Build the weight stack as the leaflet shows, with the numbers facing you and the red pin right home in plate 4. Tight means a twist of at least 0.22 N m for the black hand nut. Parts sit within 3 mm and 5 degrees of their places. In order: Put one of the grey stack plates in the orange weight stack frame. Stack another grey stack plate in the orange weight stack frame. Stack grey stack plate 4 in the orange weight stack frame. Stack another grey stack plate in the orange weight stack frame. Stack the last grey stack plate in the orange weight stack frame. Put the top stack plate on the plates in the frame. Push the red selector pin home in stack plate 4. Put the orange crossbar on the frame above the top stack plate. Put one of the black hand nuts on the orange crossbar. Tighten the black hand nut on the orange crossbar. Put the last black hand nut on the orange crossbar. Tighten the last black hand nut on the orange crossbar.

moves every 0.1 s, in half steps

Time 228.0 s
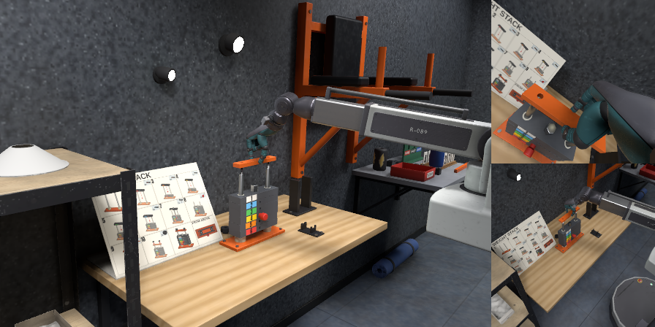C512 R514573596497600498427499568009t515525622i515567623m507533570r492528564l483531556e560526570

R500508502
R502508502
R502506502
R502504502
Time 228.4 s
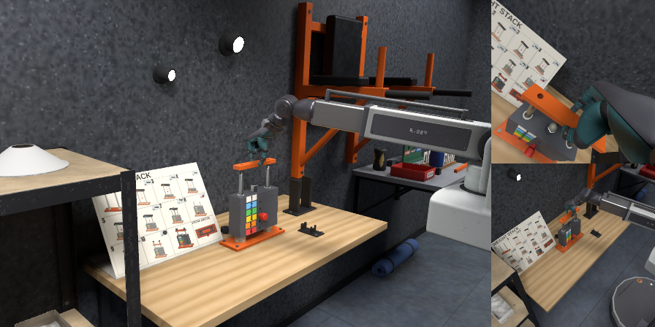C512 R514575596497600498427499568009t515525622i515567623m507533570r492528564l483531556e560527570

hold
hold
R500498502
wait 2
R502504502
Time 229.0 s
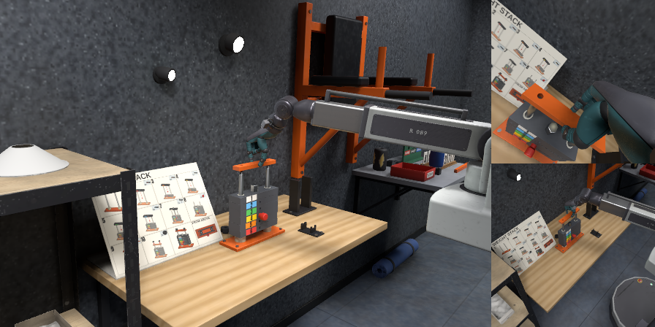C512 R514575596497600498427499568009t515525622i515567623m507533570r492528564l483531556e560528570

R502508502
R500512502
R500514502
R500512502
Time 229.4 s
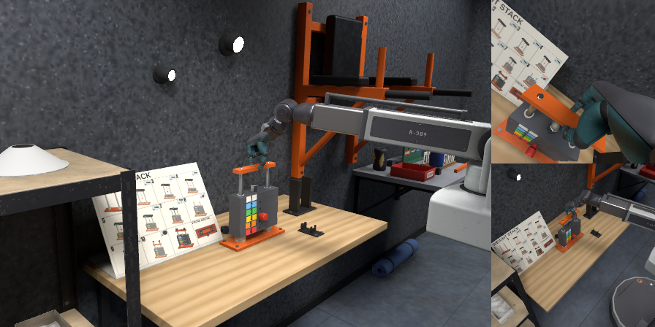C512 R514578596497600498427499568009t515525622i515567623m507533570r492528564l483531556e560530570

R502508502
R502504502
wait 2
Rt500508498i501493499r500500499
R500498504t500501500i500501500r500500499
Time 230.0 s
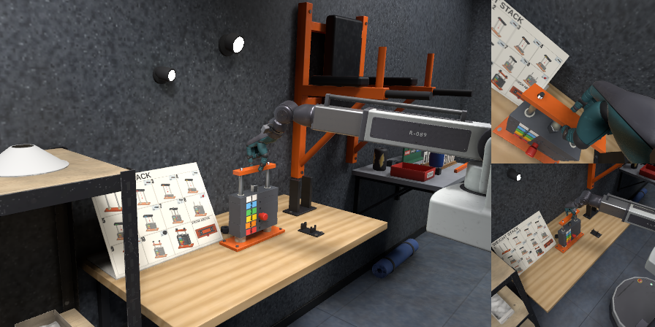C512 R514579596497600498427499568010t515525622i515568623m507533570r492528564l483531556e560531570

R500496504t500499500r499500500
R500496502r499500500
R502494502t500499500i500501500r500500499
R500490502t500499500r501500500
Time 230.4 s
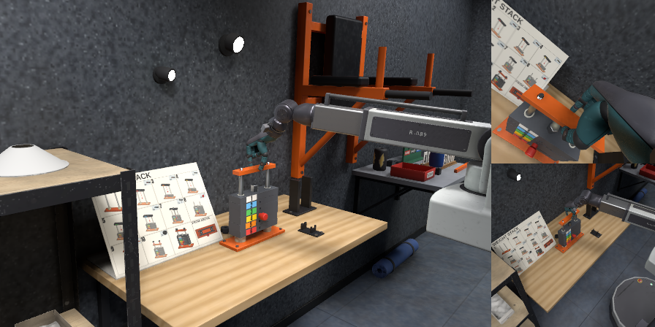C512 R514578596497600498427499568013t515523622i515570623m507533570r492528564l483531556e560531570

R498478498500502500500t500495500i500505500m500500501l500500501
R493466490498504502500t500493500i500508500m500502505r499501505l500500502
R476460471490514509500t500490500i500511500m499501510r499501506l500500508
R457462448483522517500t500489500i500511500m499500509r499503507l500501510
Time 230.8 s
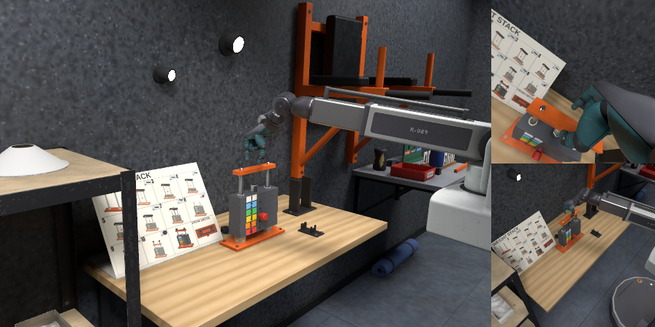C512 R510571591492600494432499574026t515515622i515579623m507534577r492529569l483531561e558525567

R440470435475522527500i500509500m499502509r499502508l500501507
R434476433472520536500m500503507r499501507l500500503
R440484437474520533500l500501502
R449490443481522527500r500500502l500501505
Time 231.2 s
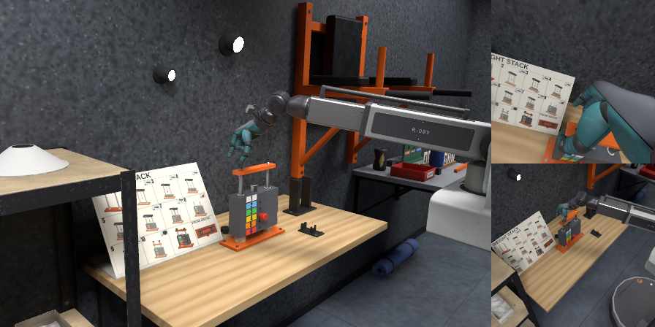C512 R496566576468592479445500584037t515509622i515586623m506536585r491531577l482532567e554524558

R466494460489518517500m500500502r500501501
R481498475493512510500l500501502
R491500490l500500502
Rl500500501
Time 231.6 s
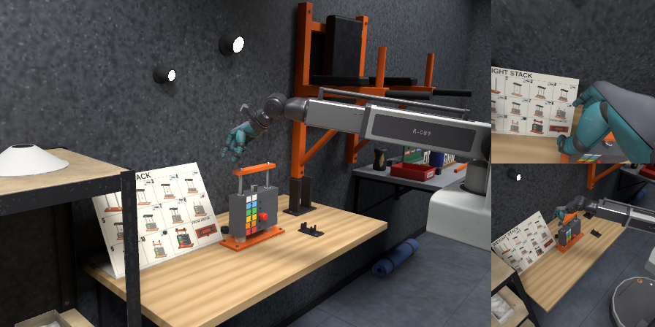C512 R491565571460589478452500588037t515509622i515586623m506536587r491532578l482532570e551525552

hold
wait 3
B506494500
B515485500
B525474500
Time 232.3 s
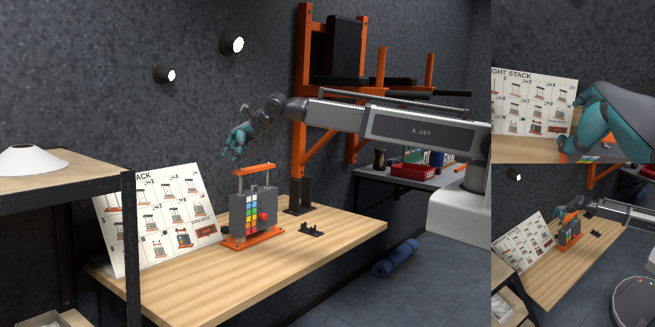C512 R492565574460589479452500588037t515509622i515586623m506536587r491532579l482532570e552525556

B533466500
B538461500
B541459500
B539461500
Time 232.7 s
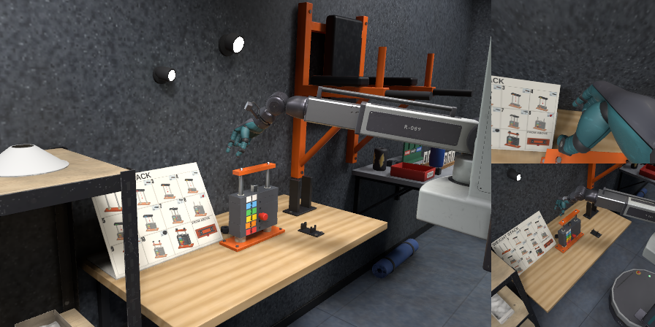C512 R495565598460589478452500588037t515509622i515586623m506536587r491532579l482532570e554525579

B535465500
B528471500
B519481500
B508491500
